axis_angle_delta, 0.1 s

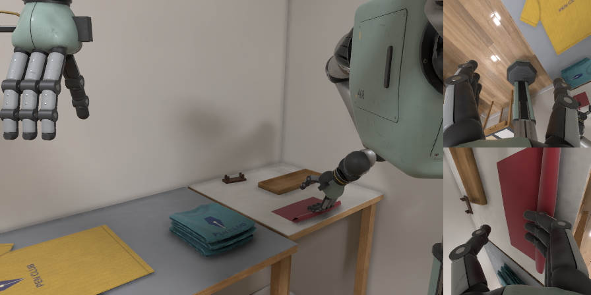R 94 -573 41, 43 -53 -74, -46 57 -68, 60, tips 0 -57 145, 23 20 146, 0 21 147, -23 20 146. L 603 126 440, 0 0 -100, 0 -100 0, 126, tips 0 76 145, 23 -74 147, 0 -74 147, -23 -74 147. Base. Camera 355 606 521, 5 -97 -24, -100 -5 0

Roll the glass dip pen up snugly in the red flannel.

right position: 0.1 -0.1 0.0; rotation: -0.81 -0.59 0.00 3.2; gripper: 6.4; thumb: 0.0 0.0 0.0; index: 0.0 0.1 0.0; middle: 0.0 0.4 0.1; ring: 0.0 0.1 0.0
left position: 0.1 0.0 0.0; rotation: -0.10 0.99 0.05 0.1
base: 0.0 0.0 0.0
